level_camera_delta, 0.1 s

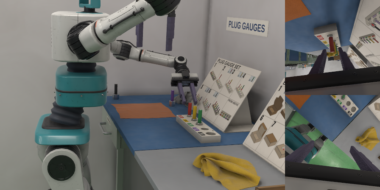R 46 152 1433, 0 100 0, 75 0 -66, 128. L 231 433 1742, 12 54 -83, 99 0 14, 42. Base. Camera 1350, 1 23 97, 100 -3 0

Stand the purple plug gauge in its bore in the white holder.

R500500500 L498450509504499501500 B500500500
